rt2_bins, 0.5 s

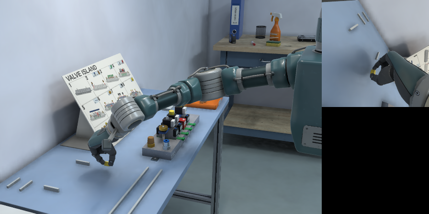R 629 94 37, 4 -31 -95, 100 9 1, 5, tips 15 33 124, 16 59 125, 7 45 63, -10 43 56, -22 42 51. Base. Camera 51 859 556, 42 -84 -34, -89 -45 -1

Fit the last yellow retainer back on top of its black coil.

0 128 130 129 49 120 129 255 128 128 128 128 128 128 128 128 128 128 128 128 128 128 128 128 128 128
